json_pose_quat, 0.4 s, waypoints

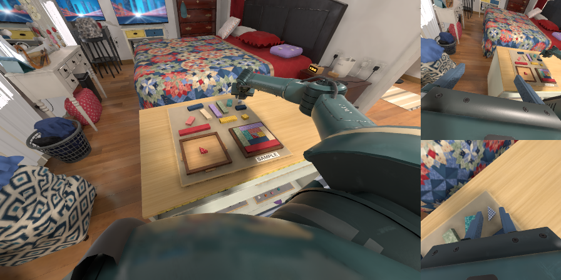R 648 -556 859, 51 -43 -75, -65 -76 0, 36. L 223 295 1209, 85 -29 -45, -33 -94 -1, 110. Base. Head -30 46. Camera 99 -40 1259, 60 -35 -72, -50 -87 0
{"right": {"position": [0.648, -0.556, 0.859], "rotation": [0.125, 0.877, -0.321, 0.334], "gripper": 0.036}, "left": {"position": [0.223, 0.295, 1.209], "rotation": [0.084, 0.838, -0.143, 0.520], "gripper": 0.110}, "base": [0.000, 0.000, 0.000], "head": [-0.521, 0.800]}

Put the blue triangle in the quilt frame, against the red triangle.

{"right": {"position": [0.659, -0.564, 0.840], "rotation": [0.140, 0.861, -0.362, 0.329]}, "head": [-0.520, 0.800]}
